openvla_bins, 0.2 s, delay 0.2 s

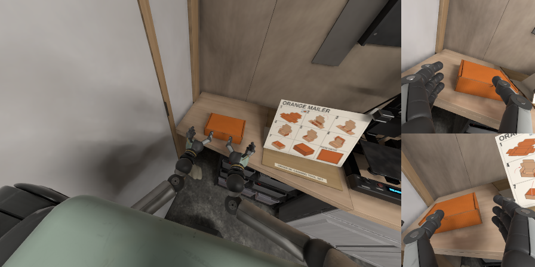R 213 51 716, 29 -68 67, 92 38 -1, 94, tips 0 -57 145, 23 55 147, 0 55 147, -23 55 147. L 7 -6 762, 36 -67 65, 92 11 -39, 95, tips 0 57 145, 23 -55 147, 0 -56 147, -23 -56 147. Base. Camera 717, 0 -64 -77

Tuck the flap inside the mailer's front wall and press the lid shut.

done
